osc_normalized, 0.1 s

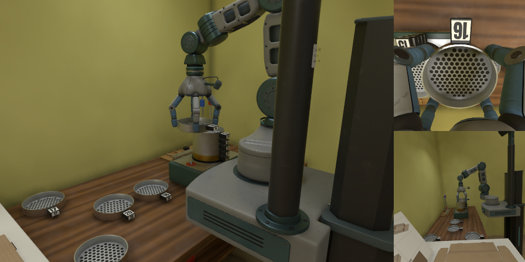R 394 -110 258, 0 1 -100, 70 71 0, 117, tips 0 -68 157, 68 0 158, 0 68 158, -68 0 158. Base. Camera -235 576 478, 65 -72 -26, -74 -67 0

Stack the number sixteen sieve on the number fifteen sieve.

[0.039, -0.150, 0.029, 0.000, 0.000, 0.000, -0.27, 0.000, 0.000, 0.000, 0.000, 0.000, 0.000, 0.000, 0.000, 0.000, 0.000, 0.000, 0.000, 0.000, 0.000, 0.000]
